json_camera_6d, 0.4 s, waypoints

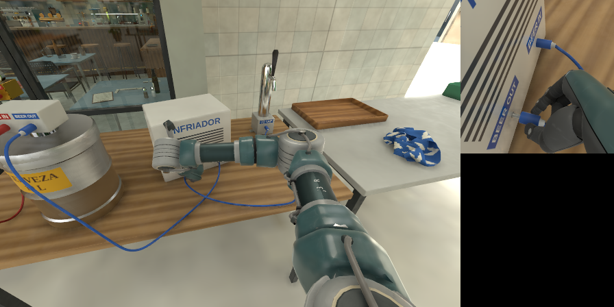R -165 65 704, -48 38 79, 85 0 52, 4, tips 15 34 124, 15 60 126, 6 45 62, -10 43 56, -22 42 51. Base. Head -44 36. Camera 523, 0 -81 -59
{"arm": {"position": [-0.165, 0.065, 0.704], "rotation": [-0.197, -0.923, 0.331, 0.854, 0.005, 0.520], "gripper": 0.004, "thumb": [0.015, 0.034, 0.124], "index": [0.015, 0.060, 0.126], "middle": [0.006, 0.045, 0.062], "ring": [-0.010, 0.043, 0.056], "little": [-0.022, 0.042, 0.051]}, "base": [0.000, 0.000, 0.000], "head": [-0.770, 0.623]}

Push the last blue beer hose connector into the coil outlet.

{"arm": {"position": [-0.161, 0.069, 0.699], "rotation": [-0.196, -0.924, 0.329, 0.853, 0.004, 0.522], "gripper": 0.009, "thumb": [0.015, 0.030, 0.124], "index": [0.015, 0.063, 0.125], "middle": [0.006, 0.045, 0.062], "ring": [-0.010, 0.043, 0.055], "little": [-0.021, 0.042, 0.051]}, "base": [0.001, -0.001, 0.001], "head": [-0.769, 0.623]}
